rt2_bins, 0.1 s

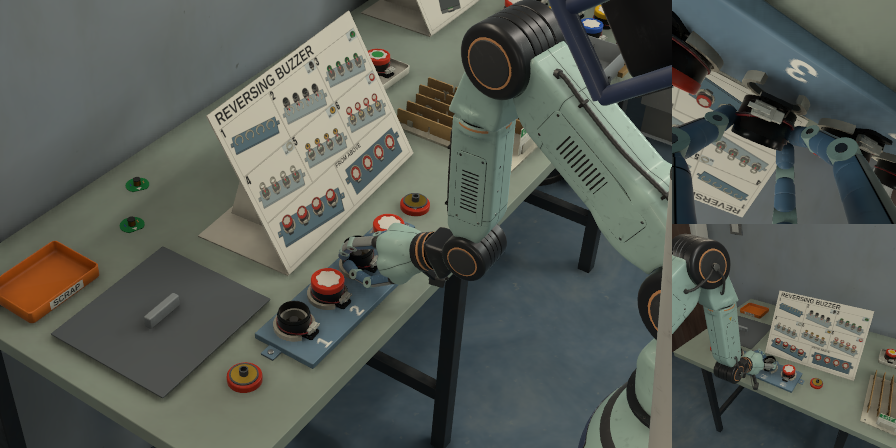R 535 -63 855, 87 1 -50, -1 100 0, 36, tips 0 -56 147, 11 7 148, -8 6 148. Base. Camera -231 1038 1996, 46 -63 -62, -81 -59 1

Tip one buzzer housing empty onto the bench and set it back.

0 128 120 139 133 127 124 218 128 128 128 128 128 128 127 128 128 128 128 128
